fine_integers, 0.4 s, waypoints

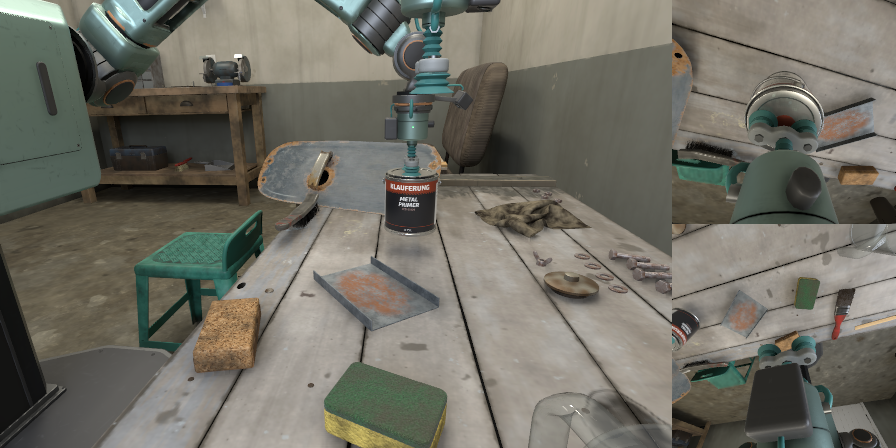R 631 -72 283, 0 0 -100, 0 -100 0, 40. L 629 267 146, 0 1 -100, 0 -100 -1, 0. Camera 605 -426 286, -15 93 -32, 99 15 -3
63086,-7239,28294,31411,-6,-15,4000,62941,26685,14607,-31320,-31,-51,0

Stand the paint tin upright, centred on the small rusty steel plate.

63055,-7277,28291,31417,-6,-2,4000,57624,11093,15234,-31320,-10,-42,0
